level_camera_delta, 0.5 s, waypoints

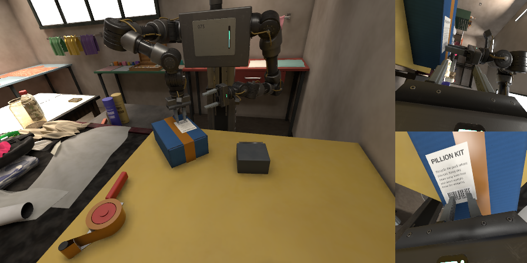R -120 443 807, 0 100 0, -91 0 -42, 28. L 11 383 869, -90 8 -42, -7 -100 -3, 60. Base. Camera 1366, -4 54 84, 100 8 0

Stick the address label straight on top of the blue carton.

R501505500500500500500 L500500500500500500500
